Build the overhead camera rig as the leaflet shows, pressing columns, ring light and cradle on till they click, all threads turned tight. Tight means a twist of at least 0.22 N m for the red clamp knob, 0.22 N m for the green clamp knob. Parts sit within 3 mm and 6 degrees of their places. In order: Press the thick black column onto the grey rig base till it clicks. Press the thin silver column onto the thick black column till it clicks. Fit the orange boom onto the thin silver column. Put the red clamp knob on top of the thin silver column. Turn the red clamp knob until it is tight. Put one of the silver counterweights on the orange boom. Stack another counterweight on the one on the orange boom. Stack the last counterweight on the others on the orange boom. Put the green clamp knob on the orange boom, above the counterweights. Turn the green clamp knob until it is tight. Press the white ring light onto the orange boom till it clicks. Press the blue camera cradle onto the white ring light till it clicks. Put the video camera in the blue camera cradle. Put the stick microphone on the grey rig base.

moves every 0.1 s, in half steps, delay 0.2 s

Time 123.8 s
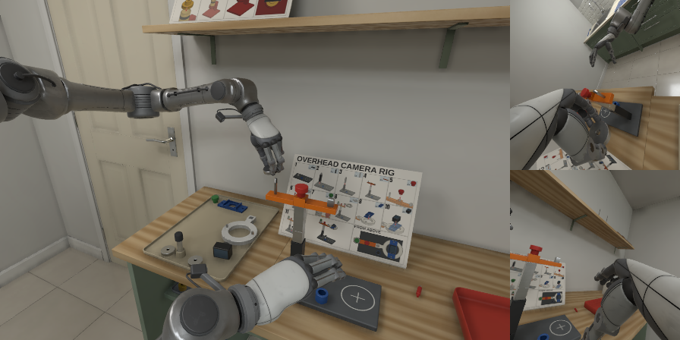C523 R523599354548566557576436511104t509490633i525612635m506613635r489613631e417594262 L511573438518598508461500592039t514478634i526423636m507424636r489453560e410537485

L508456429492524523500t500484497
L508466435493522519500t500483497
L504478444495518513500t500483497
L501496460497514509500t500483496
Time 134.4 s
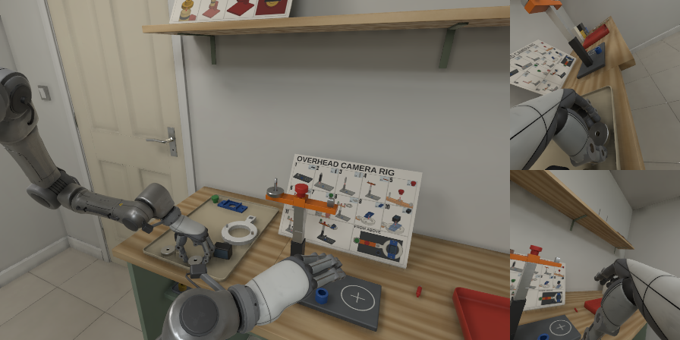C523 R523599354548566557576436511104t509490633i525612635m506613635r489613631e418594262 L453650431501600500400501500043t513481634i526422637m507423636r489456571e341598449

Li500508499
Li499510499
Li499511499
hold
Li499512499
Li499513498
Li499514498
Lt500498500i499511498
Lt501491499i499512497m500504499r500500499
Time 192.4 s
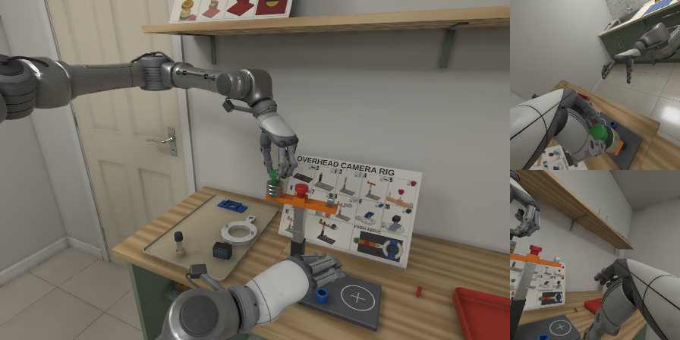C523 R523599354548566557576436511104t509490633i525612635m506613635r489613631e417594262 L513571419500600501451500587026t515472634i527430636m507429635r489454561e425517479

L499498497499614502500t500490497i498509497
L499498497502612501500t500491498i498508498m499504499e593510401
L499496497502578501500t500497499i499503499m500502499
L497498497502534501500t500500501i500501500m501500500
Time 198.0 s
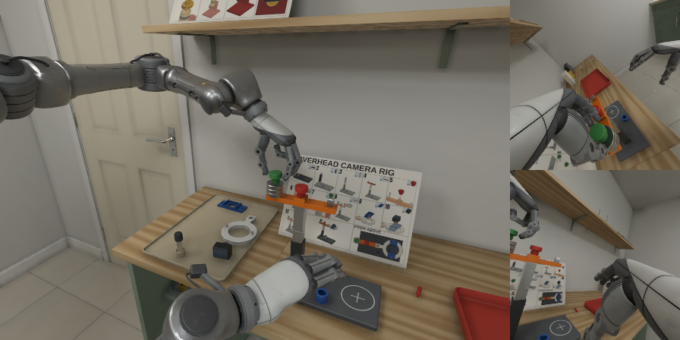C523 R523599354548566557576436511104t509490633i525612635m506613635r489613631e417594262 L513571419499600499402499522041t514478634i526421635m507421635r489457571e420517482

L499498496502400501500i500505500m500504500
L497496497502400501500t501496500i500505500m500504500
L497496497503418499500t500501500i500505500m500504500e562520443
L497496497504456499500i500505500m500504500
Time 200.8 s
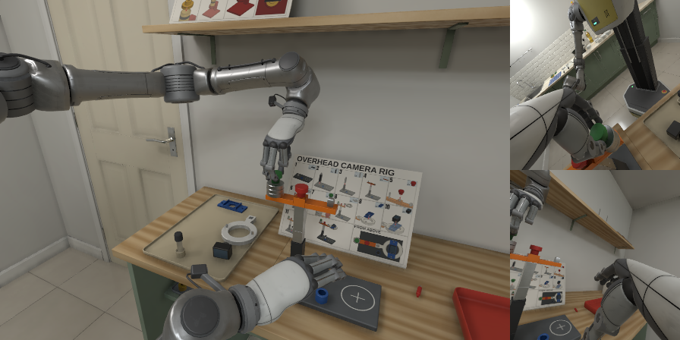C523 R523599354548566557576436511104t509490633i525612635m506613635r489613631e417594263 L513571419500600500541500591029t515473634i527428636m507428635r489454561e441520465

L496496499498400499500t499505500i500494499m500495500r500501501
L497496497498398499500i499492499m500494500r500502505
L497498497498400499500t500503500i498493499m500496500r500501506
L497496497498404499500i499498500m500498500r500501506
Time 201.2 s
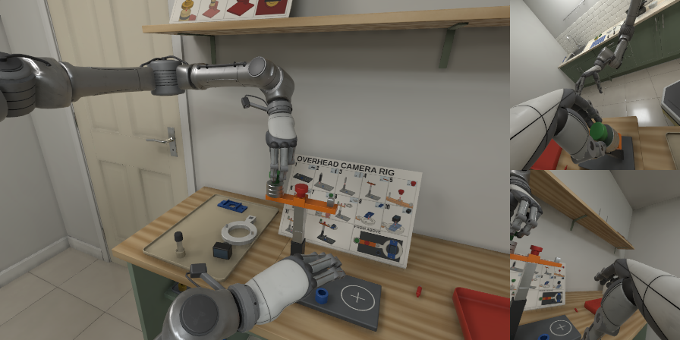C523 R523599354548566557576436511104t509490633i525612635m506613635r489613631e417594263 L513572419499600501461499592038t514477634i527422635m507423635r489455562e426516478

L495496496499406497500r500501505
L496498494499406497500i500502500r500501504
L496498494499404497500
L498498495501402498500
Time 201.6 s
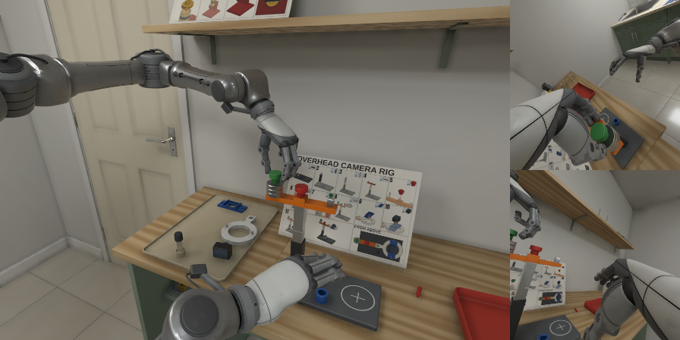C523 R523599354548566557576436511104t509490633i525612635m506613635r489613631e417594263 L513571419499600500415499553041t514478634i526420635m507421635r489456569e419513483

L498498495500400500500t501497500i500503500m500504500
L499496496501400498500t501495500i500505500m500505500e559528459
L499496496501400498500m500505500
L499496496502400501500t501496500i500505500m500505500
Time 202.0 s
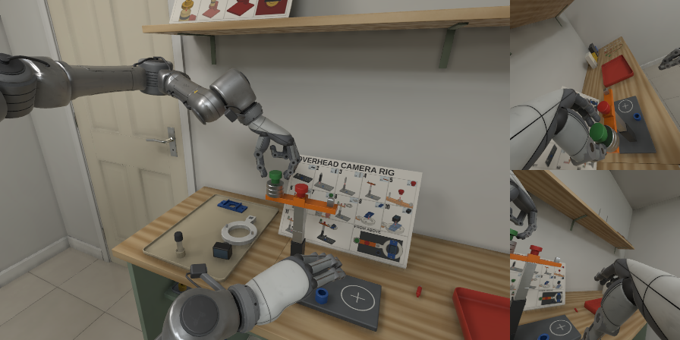C523 R523599354548566557576436511104t509490633i525612635m506613635r489613631e417594262 L513572419500600499403499475036t514476634i526423635m507424635r489456571e426519478

L497496497502422501500t500499500i500505500m500505500
L497496497503460499500t500501500i500505500m500505500
Li500505500m500500499
L496498499502498501500i500505500m500500499
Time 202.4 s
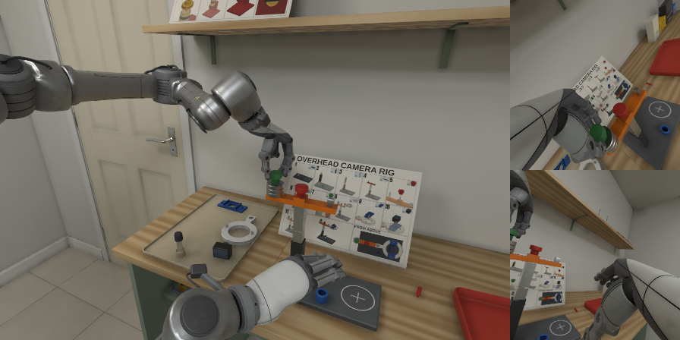C523 R523599354548566557576436511104t509490633i525612635m506613635r489613631e417594262 L513571419501600499430499429030t514474634i526429635m507428636r489456571e436524470

Lt500497500i500501500m500503499
L497498497502524501500t501492499i499503499m499506499r500500499
L497498497500568500500t501489498i499504498m499506498r500500497e457482540
L496498499500600500500t501491498m500505498
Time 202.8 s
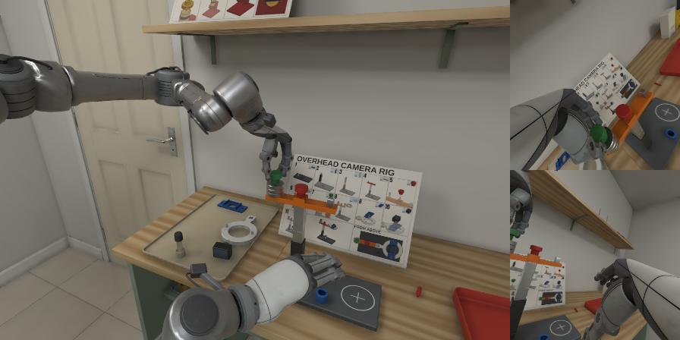C523 R523599354548566557576436511104t509490633i525612635m506613635r489613631e417594262 L513571419500600499429500430029t514474634i526430636m507429635r489456571e435524470

L494498500498612499500t500490498r500500497
L496498501498612499500t500490498i499505499m500506499r500500497e441464543
L498496499499608497500t500490498i499506498m500507498r500500497
L498498499498604499500t500490498r500499497
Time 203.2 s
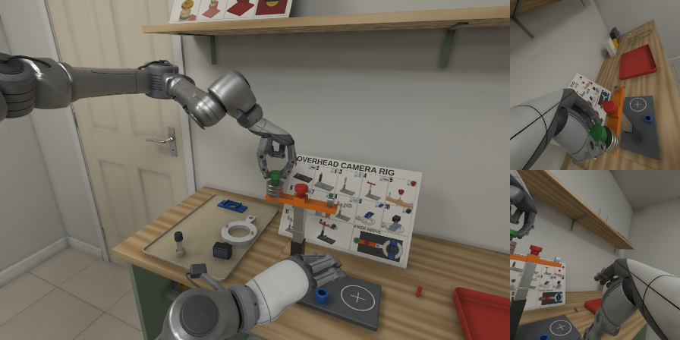C523 R523599354548566557576436511104t509490633i525612635m506613635r489613631e417594262 L513572419499600500400499495027t515472634i526430635m507429635r489456567e422517481

L497498501496598499500t500490498r500499497
L499496502496594499500t500490498i499506499r500499497
L499496502498596499500t500490498r500499497
L498496499498598499500t500490498
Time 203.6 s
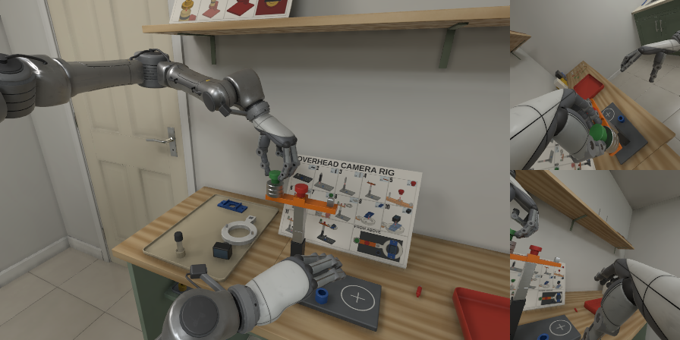C523 R523599354548566557576436511104t509490633i525612635m506613635r489613631e417594262 L513572419500600500430500571027t515472634i526430635m507430635r489455563e421511482

L498496499498602499500t500490498r500499498
L500496500500608500500t500491498r500499499
L499496497500612500500t499491498
L499496497500612500500t499492498e592512405
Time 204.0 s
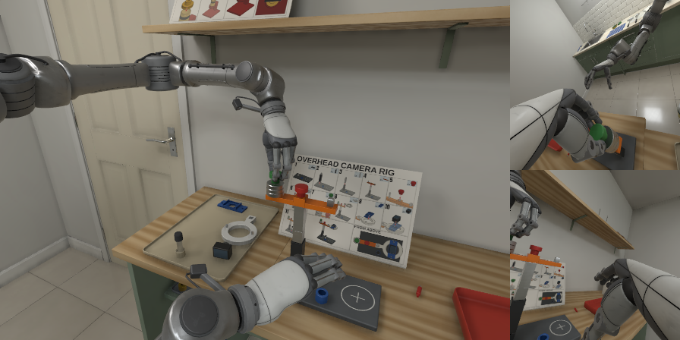C523 R523599354548566557576436511104t509490633i525612635m506613635r489613631e417594262 L513572419501600500497500600027t515472634i526430636m507429636r489454560e433518473

L499496497502584501500t500496499i499503499m500503499
L499496497502540501500t500501500i500499500m500499500
L498498499501484503500
L498498499501434503500t500501500m500499500
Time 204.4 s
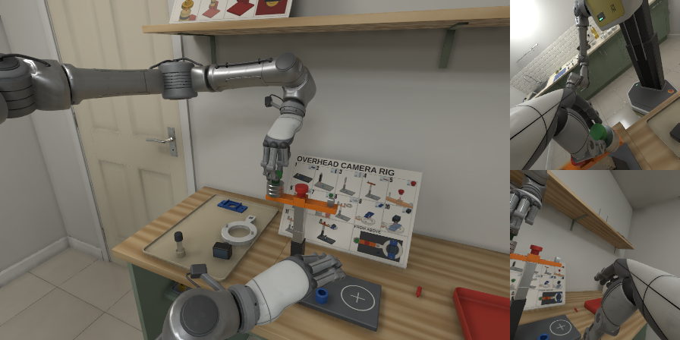C523 R523599354548566557576436511104t509490633i525612635m506613635r489613631e418595262 L513572419501600499553501585028t515473634i526429636m507428636r489454560e445519460

L496498501502408501500t500501500i500499500m500499500
L496496501500402500500t500502500i500499500m500498500e430482569
L496496499498400499500t499505500i500494500m500494500r500501502
L497496497498400499500i499492499m500493499r500501505
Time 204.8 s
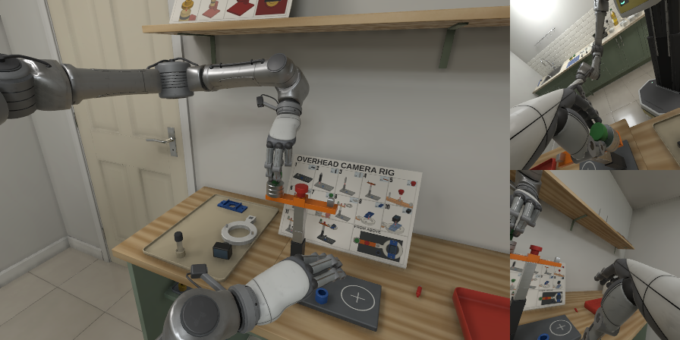C523 R523599354548566557576436511104t509490633i525612635m506613635r489613631e417594262 L513572419500600500497500600032t515474634i527426636m507426636r489454560e434517472

L497498497500402500500t500502500i499494499m500495500r500503507
L497498497501406498500i499498500m500499500r500502507
L496496494499410497500i500501500r500501506
L496496494497410497500e483528513
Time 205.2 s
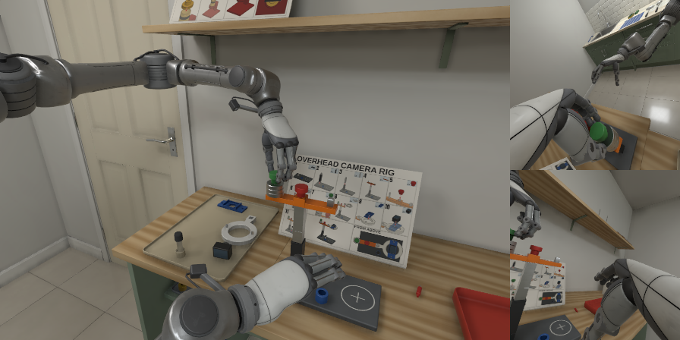C523 R523599354548566557576436511104t509490633i525612635m506613635r489613631e417594262 L513572419499600501438499579042t514478634i526419635m507420635r489456566e422511481

L498498495499408497500
L499498497501404498500
L499496496501402498500t500498500i500503500m500503500r500500501
L499496496501400498500t501496500i500505500m500505500
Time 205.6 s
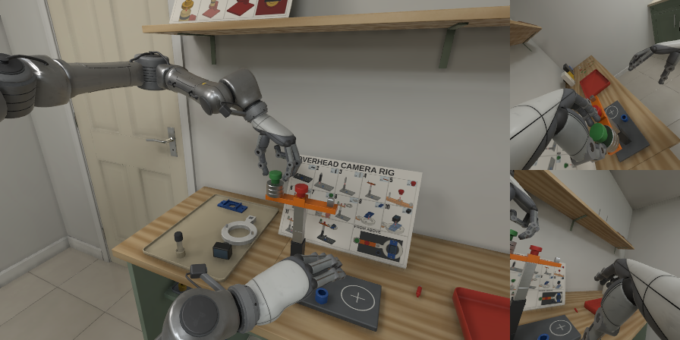C523 R523599354548566557576436511104t509490633i525612635m506613635r489613631e417594263 L513572419499600499401499514040t514477634i526421635m507421635r489456571e420517482

L497498497502400501500t501496500m500505500e566526451
L497498497502400501500t501496500i500505500m500506500
L499496497503416499500t501496500i500505500m500506500
L499494497504452499500t500501500i500505500m500506500
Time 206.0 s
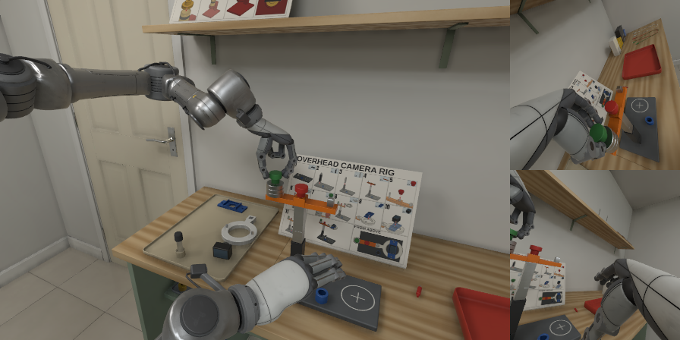C523 R523599354548566557576436511104t509490633i525612635m506613635r489613631e417595262 L513572419500600498412499452032t515474634i526425635m507426636r489456571e432523474

Li500505500m500500499
Li500505500
Lt500498500i500501500m499503499
Lt501493499i499502499m499505499r500500499
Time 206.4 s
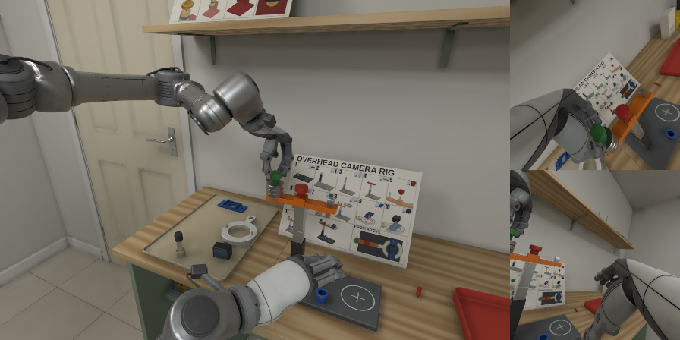C523 R523599354548566557576436511104t509490633i525612635m506613635r489613631e417594262 L513572419501600499430500428030t514475634i526431636m507429636r489456571e436524469

L497498497500504500500t501493499m500505499r500500497
L497498497500538500500t500493499i499504499m500505499
L497498497500580500500t500493499r500500497
L494498498498604499500t500491498m500506498r500500497e434470556
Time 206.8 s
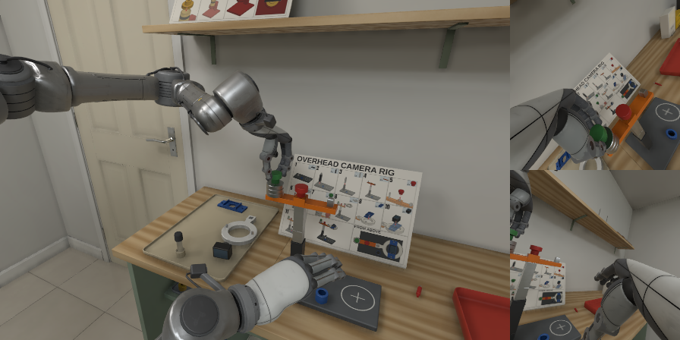C523 R523599354548566557576436511104t509490633i525612635m506613635r489613631e417594262 L513572419500600500423500436028t515474634i525430635m507430635r489456569e434524471

L494498498498612499500t500490498i499505499r500500497
L496498499498612499500t500489498i499506498m500507498r500500497
L496498499498610499500t500489498r500499497
L498498499498602499500t500490498r500499497
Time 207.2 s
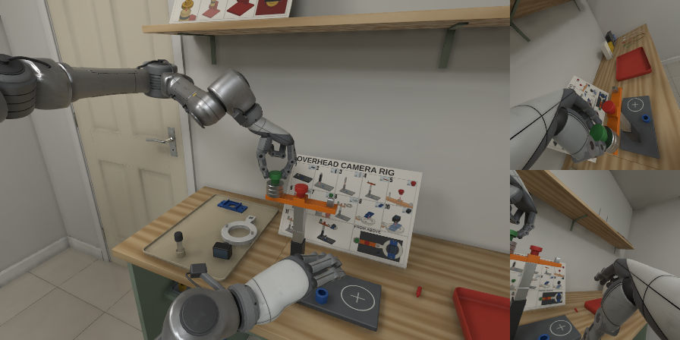C523 R523599354548566557576436511104t509490633i525612635m506613635r489613631e417594262 L513572419499600500400499501027t515473634i526430636m507430635r489456566e421517481

L497498501498596499500t500490497m500507497r500499497
L497498501498594499500t500489497r500499497
L497498501498596499500t500490497
L498496499498600499500t499490498r500499499
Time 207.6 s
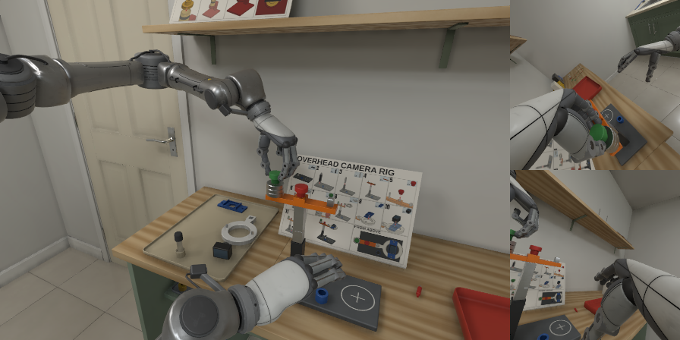C523 R523599354548566557576436510104t509490633i525612635m506613635r489613631e417594262 L513572419500600501427499568026t515473634i526430635m507430635r489455562e421513481

L498496499497604501500t499491498r500499499
L498496499499610502500t499491498e584528428
L499496497500614500500t499491498i499507498m500508497
L499496497500606500500t499493499i499506499m500506498
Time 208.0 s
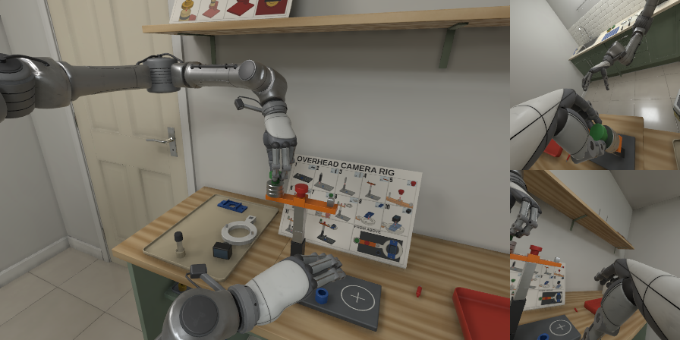C523 R523599354548566557576436511104t509490633i525612635m506613635r489613631e417594262 L513572419501600499504501600027t515472634i526430635m507430635r489454560e434518472

L499496497502568501500t500498500i500502500m500502500
L498498499502524501500t500501500i500499500m500499500
L498498499502468501500e486494516
L497498501501424503500t500501500i500499500m500499500
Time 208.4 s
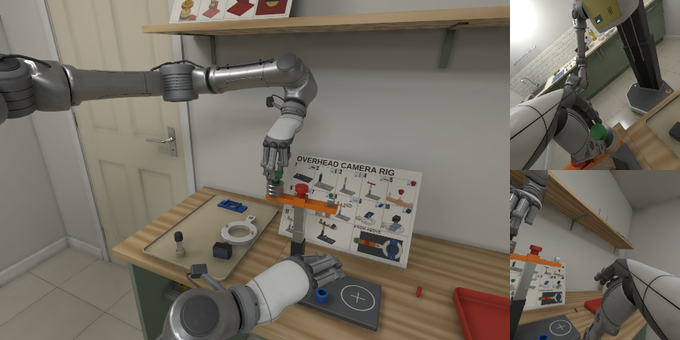C523 R523599354548566557576436511104t509490633i525612635m506613635r489613631e418595262 L513572419501600499552501586028t515473634i526429636m507429636r489454560e445520460

L496496501501404503500t500501500m500499500
L496498501500400500500t500503500i499498500m500497500e434482564
L496498499498400499500t499505500i499493499m500492499r500501503
L497498497498400499500t499504500i499493499r500503506
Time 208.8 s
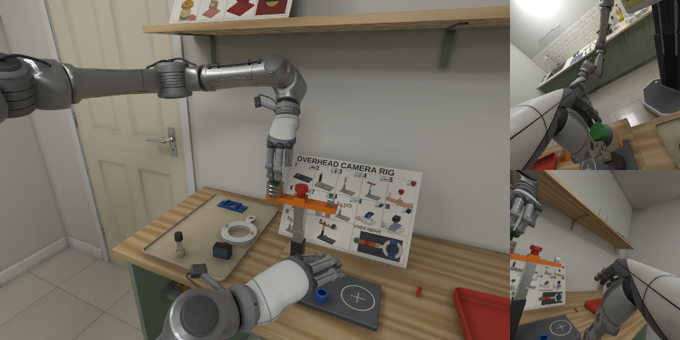C523 R523599354548566557576436511104t509490633i525612635m506613635r489613631e417594262 L513572419500600500500500600031t515474634i526427636m507427636r489454560e432517473

L497498497500404500500t500501500m500496500r500502508
L495496496499408497500i500499500r500502507
L496496494499410497500i500501500r500500505e473508518
L496498494499410497500
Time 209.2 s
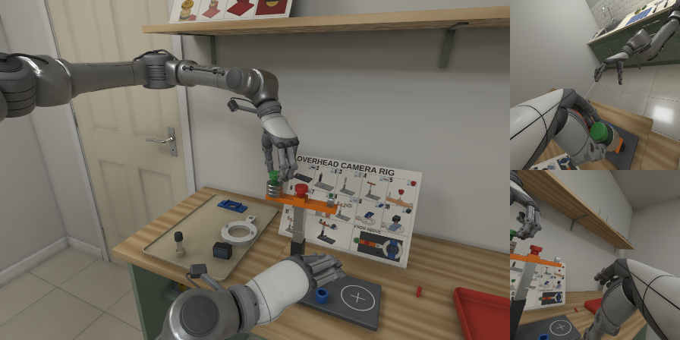C523 R523599354548566557576436511104t509490633i525612635m506613635r489613631e417594262 L513572419499600500429499570042t514477634i525420635m507420635r489456568e421511482

L498498495499406497500r500500502
L498498495501404498500t500501500m500501500
L498498495500400500500t500497500i500503500m500504500
L499496496500400500500t501496500i500504500m500505500
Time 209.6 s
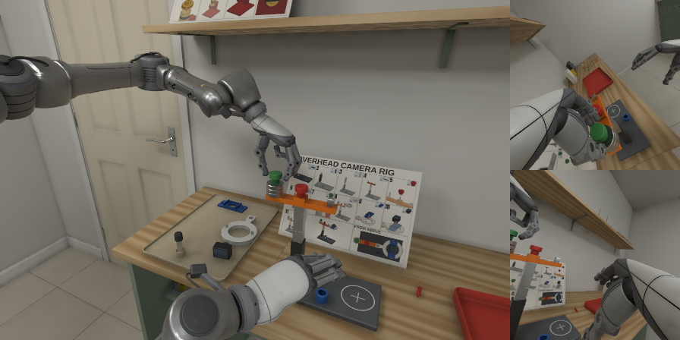C523 R523599354548566557576436511104t509490633i525612635m506613635r489613631e417594262 L513572419499600499400500509041t514477634i525421635m507421635r489457571e421517482

L499496496503400499500i500504500m500505500
L499496497503400499500t500497500i500504500m500505500
L497496497502426501500t500502500i500504500m500505500
L497496497502464501500i500504500m500505500
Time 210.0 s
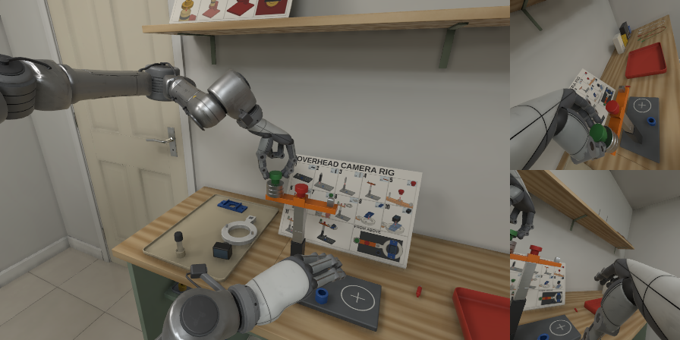C523 R523599354548566557576436511104t509490633i525612635m506613635r489613631e417594262 L513572419500600498415499448033t515474634i525425635m507426635r489457571e433524472

Li500504500m500501499
Li500504500
Li500504500m499500499
Lt500498500i500501500m499502500
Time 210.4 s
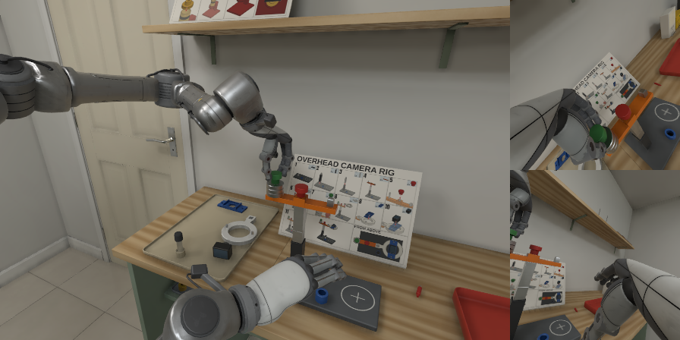C523 R523599354548566557576436511104t509490633i525612635m506613635r489613631e417594262 L513572419500600499430499428031t514476634i525430635m507428635r489457571e436526469

Lt500493499i500502499m500504499r500500498
Lt501489498i499504498m500506498r500500497
L497498497500510500500t500491499
L497498497500550500500t500492499i499505499m500506499r500500497
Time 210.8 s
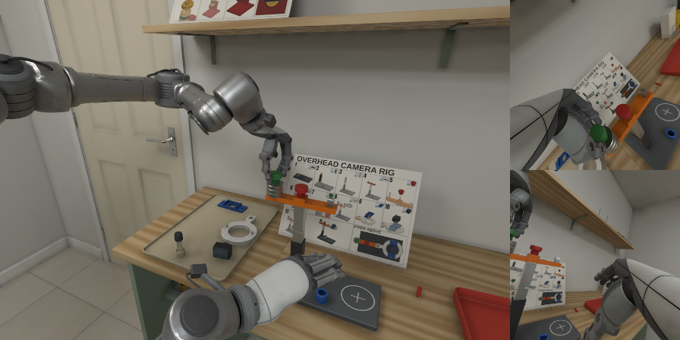C523 R523599354548566557576436511104t509490633i525612635m506613635r489613631e417594262 L513572419500600499430499428028t515473634i526430635m507429635r489457570e436526469

L496498499500592500500t500492499r500500497e444474551
L496498499501610498500t500491498r500500497
L496498499499612497500t500490498m500506498r500499497
L496500499498610499500t500490498r500499497
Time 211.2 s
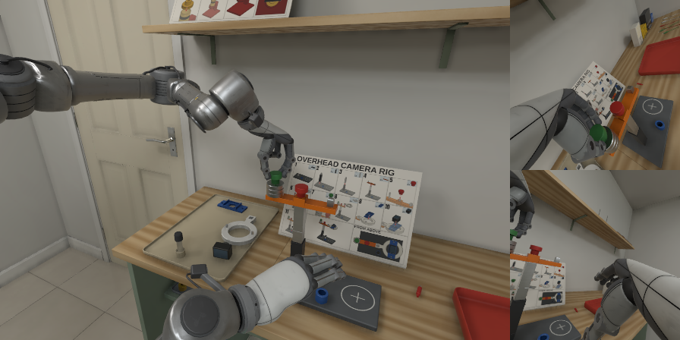C523 R523599354548566557576436511104t509490633i525612635m506613635r489613631e417594262 L513572419499600500403500476027t515473634i525430635m507430636r489457566e426521478

L496498499498606499500t500491498i499505499r500499497
L498498499498600499500t500491498r500499497
L497498501498596499500t500491498
L497498501498594499500t500490498r500499498
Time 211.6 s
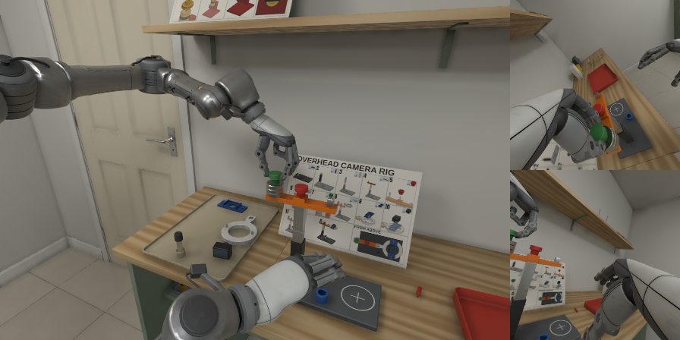C523 R523599354548566557576436511104t509490633i525612635m506613635r489613631e417594262 L513572419500600501410499544027t515473634i525430635m507430635r489455563e419514483

L500498500498596499500t500491498r500499499
L498498499498600499500t500491498r500499499
L498498499499606502500t500491498e576528439
L498498499499612502500t500491498i500506498
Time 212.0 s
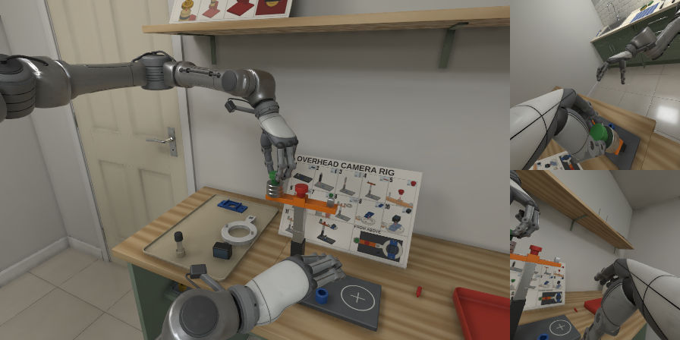C523 R523599354548566557576436511104t509490633i525612635m506613635r489613631e417594262 L513572419501600500469500595027t515472634i525430636m507430636r489454560e427517477

L499498497501614503500t500492498
L499498497502596501500t500495499i500504499m500504498e579506413
L497498497502558501500t500499500i499501500m500501500
L496498499501508503500t500501500i499500500m500499500
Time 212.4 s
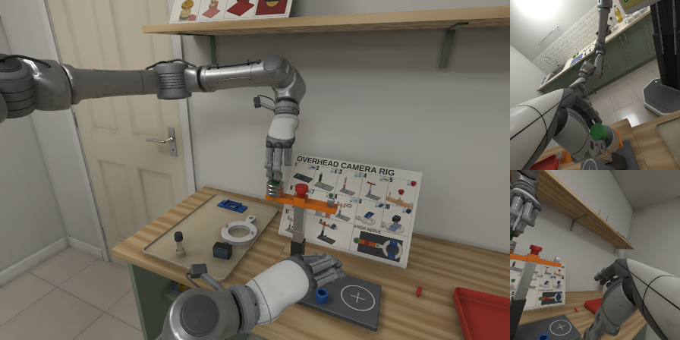C523 R523599354548566557576436511104t509490633i525612635m506613635r489613631e417594262 L513572419501600499539501592027t515472634i526429635m507430636r489454560e444520462

L496498501501454503500i499499500
L496498501502416501500t500501500m500499500
L496498501500402500500t500501500i500499500m500498500
L496496499498400499500t499504500i500496500m500496500e432482563
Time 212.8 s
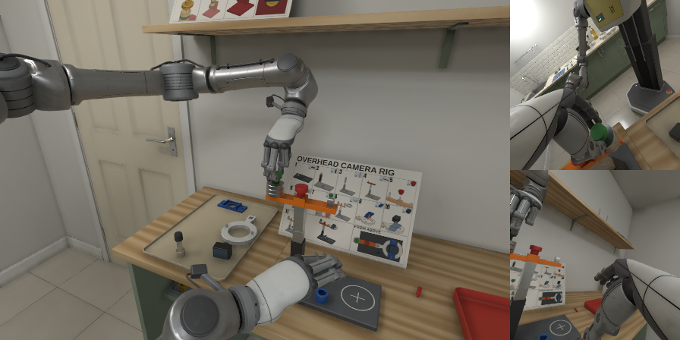C523 R523599354548566557576436511104t509490633i525612635m506613635r489613631e417594262 L513572419500600500523500597030t515473634i526427636m507428636r489454560e439520467

L497496497498400499500t499505500i500492499m500492499r500502504
L497498497500402500500t499504500m500494499r500501506
L496500499500406500500t500501500i500497500m500497500r500500507
L497496497498410499500i500501500r500501506
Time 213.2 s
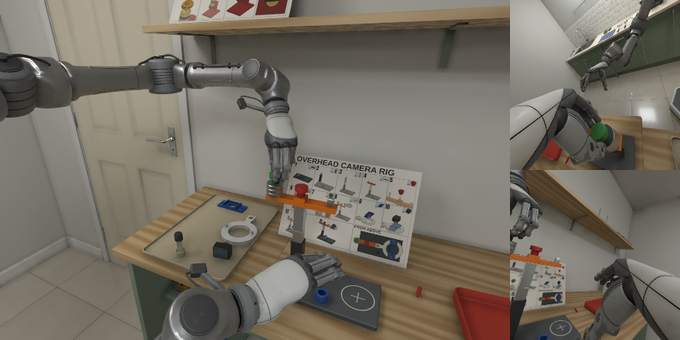C523 R523599354548566557576436511104t509490633i525612635m506613635r489613631e417594262 L513572419499600501452499588041t514478634i526420635m507421635r489455564e425514479

L496496494499410497500r500501505e478514516
L496498494499410497500r500502503
L495500496499408497500r500501502
L497498497501402498500m500502500
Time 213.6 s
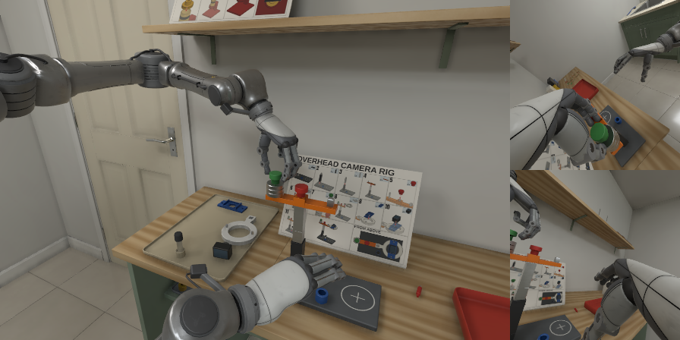C523 R523599354548566557576436511104t509490633i525612635m506613635r489613631e417594262 L513572419499600500412499547041t514478634i526421635m507421635r489456570e419515483

L499498496500400500500t501496500i500504500m500505500
L499498496500400500500m500505500
L499498497502400501500i500504500m500505500
L499496497504406501500t500497500i500504500m500505499
